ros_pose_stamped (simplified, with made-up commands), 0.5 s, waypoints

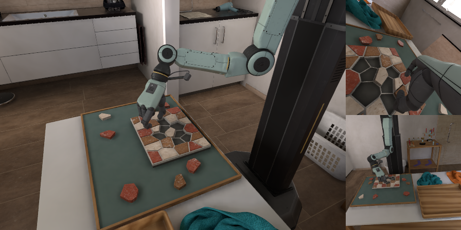R 539 -59 53, 3 -1 -100, 78 62 1, 30, tips 22 22 129, 22 91 131, 8 53 79, -14 50 70. Base. Camera 713 590 554, -30 -77 -57, -93 37 -1
pose: {position: {x: 0.5390, y: -0.0590, z: 0.0526}, orientation: {x: 0.436, y: 0.900, z: 0.002, w: 0.013}}
gripper: {position: 0.0304}
thumb: {thumb_x: 0.0224, thumb_y: 0.0223, thumb_z: 0.1294}
index: {index_x: 0.0219, index_y: 0.0906, index_z: 0.1311}
middle: {middle_x: 0.0081, middle_y: 0.0529, middle_z: 0.0792}
ring: {ring_x: -0.0136, ring_y: 0.0504, ring_z: 0.0704}
base: {forward: 0.0000, left: 0.0000, turn_left: 0.000}

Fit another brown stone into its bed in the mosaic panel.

pose: {position: {x: 0.5422, y: 0.0278, z: 0.0645}, orientation: {x: 0.104, y: 0.994, z: 0.004, w: 0.043}}
gripper: {position: 0.0286}
thumb: {thumb_x: 0.0223, thumb_y: 0.0225, thumb_z: 0.1294}
index: {index_x: 0.0219, index_y: 0.0900, index_z: 0.1306}
middle: {middle_x: 0.0081, middle_y: 0.0526, middle_z: 0.0885}
ring: {ring_x: -0.0136, ring_y: 0.0487, ring_z: 0.0794}
base: {forward: -0.0002, left: 0.0000, turn_left: -0.001}
